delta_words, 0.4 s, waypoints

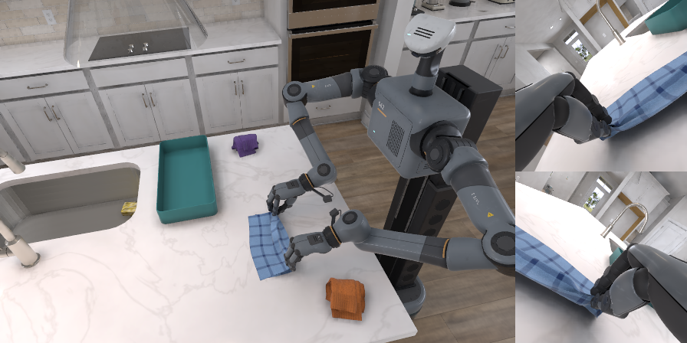R 20 852 763, -43 90 -8, -88 -43 -19, 0, tips 16 36 124, 24 49 125, 6 51 125, -13 47 121. L 62 858 568, -42 90 -10, 89 43 18, 0, tips 15 -36 125, 24 -50 125, 6 -50 126, -13 -48 121. Base. Camera 899, -3 66 75, 100 5 0

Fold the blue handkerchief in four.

R right 26 down 13 away 5 tipaway 1 tipright 2t506536483i498479490m500489494r499500500 L right 27 down 13 away 5 tipright 1t507461481i498520490m500513493r500500500 B500500500
